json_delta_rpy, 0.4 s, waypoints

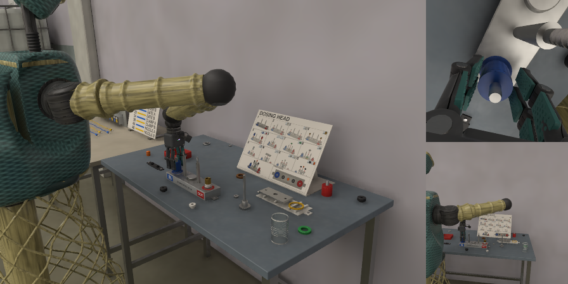R 511 -190 75, 0 0 -100, -99 -14 0, 49. Base. Camera -377 -1515 668, 61 73 -30, 76 -65 -4

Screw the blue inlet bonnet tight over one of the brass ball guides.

{"arm": {"position": {"x": 0.8, "y": 0.5, "z": -1.8}, "rotation": {"roll": -0.1, "pitch": 0.2, "yaw": 5.1}}}
